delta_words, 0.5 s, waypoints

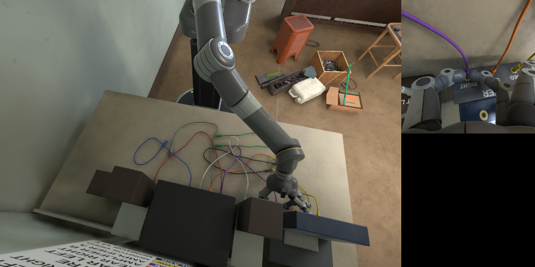R 319 832 60, 6 81 -58, 96 -21 -20, 4, tips 0 -17 159, 30 120 161, 0 10 162, -30 123 158. Base. Camera 863, 0 90 43, 100 0 0

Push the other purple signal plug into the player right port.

R left 1 up 1 near 11 tipnear 1 ccw 2 close 4t500509495i500505494m500487492r500500500
